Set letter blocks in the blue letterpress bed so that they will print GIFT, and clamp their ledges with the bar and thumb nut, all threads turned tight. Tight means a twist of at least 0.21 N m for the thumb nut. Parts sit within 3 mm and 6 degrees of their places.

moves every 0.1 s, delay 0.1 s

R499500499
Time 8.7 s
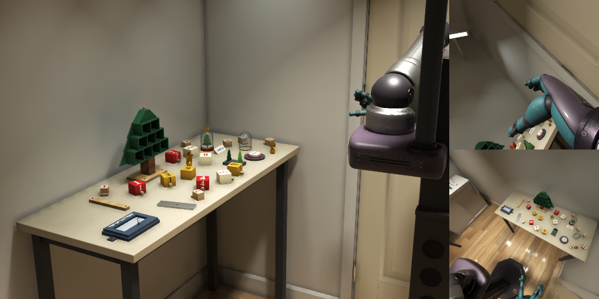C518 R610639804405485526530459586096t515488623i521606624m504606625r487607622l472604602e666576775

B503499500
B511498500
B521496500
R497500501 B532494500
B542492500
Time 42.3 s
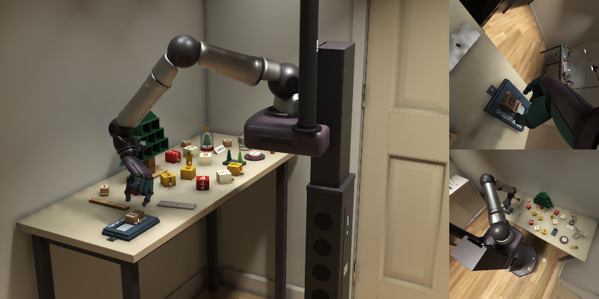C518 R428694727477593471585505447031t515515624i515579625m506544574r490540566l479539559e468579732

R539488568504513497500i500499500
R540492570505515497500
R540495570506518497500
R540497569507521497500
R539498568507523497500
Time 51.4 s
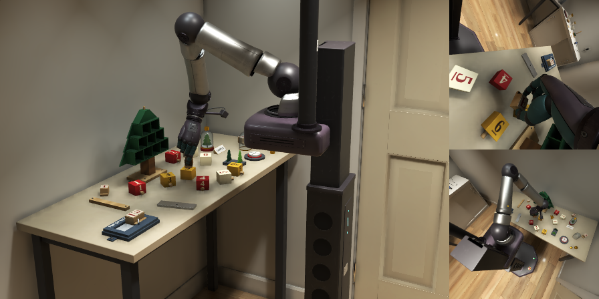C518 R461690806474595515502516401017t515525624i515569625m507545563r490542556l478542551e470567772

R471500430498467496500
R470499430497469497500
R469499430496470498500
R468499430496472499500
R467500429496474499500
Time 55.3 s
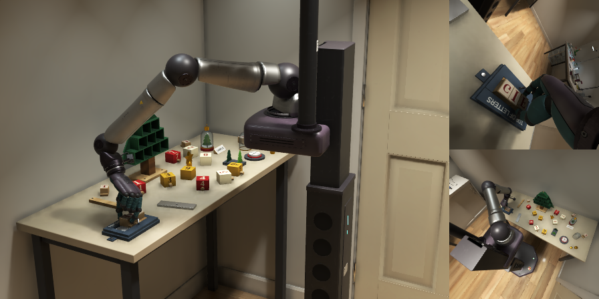C518 R420705712481595477587506451017t515525624i515569625m507545563r490542556l478542551e467592726

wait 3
Rt501512497i501488497r500501500
Rt500504499i500496499
Rt500499500i500501500r500499500
Rt500497500i500503500r500499500
Rt501495500i501505500
Rt501491500i501509500m500499505r500500503l500498504
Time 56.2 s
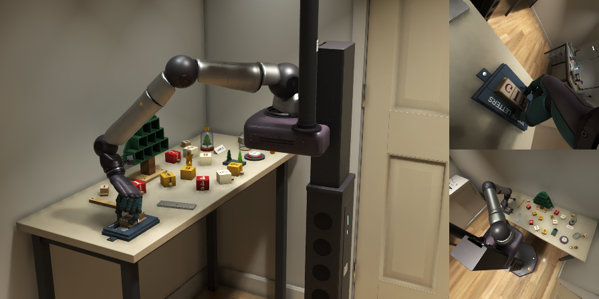C518 R420706712481595477587505451020t515523624i515571625m507545563r490542556l478542551e466593726

R502500500t500493500i500511500m500498507r500499504l500499503
Ri501511500m500498508r500499508l501498506
Rm500500506l501499503
Ri501504500m500501504l500500502
R501498501r500500502l500500502
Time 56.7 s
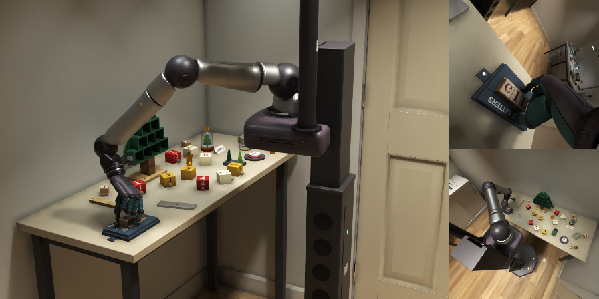C518 R420706712481596477587505451033t515515624i515583625m507543572r490540564l479539556e466593726

R501492501i500500501
R501485501500501500500i500498500r500500501
R499473504500504500500i500496500m500500501l500500502
R497464509499510499500i500495500
R492464523498521499500
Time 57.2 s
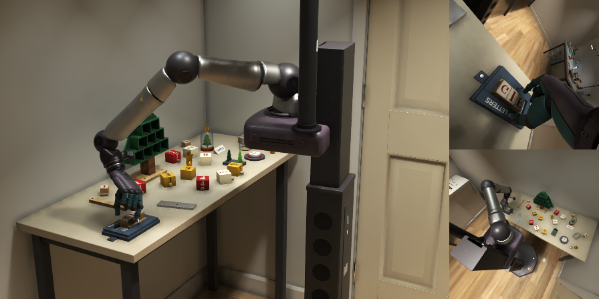C518 R420701713481596478586505449033t515515624i515581625m507544574r490540566l478539559e467590726

R488471536498532498500
R485480543497541498500
R485487542495545498500
R487492537494547499500
R489495533493547499500
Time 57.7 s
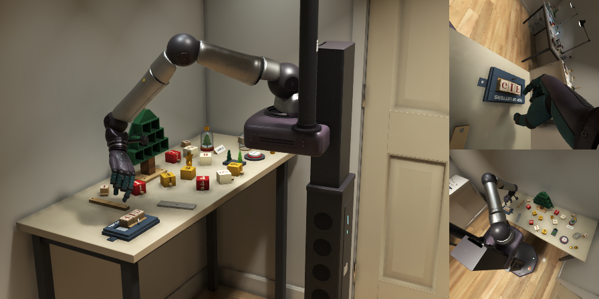C518 R413691727474595485550500413031t515515624i515578625m507544574r490540566l478540560e467578735

R491497530492547499500
R491497528490548500500
R492498526489548500500
R492498525488547500500e503488517
R493498524487546500500
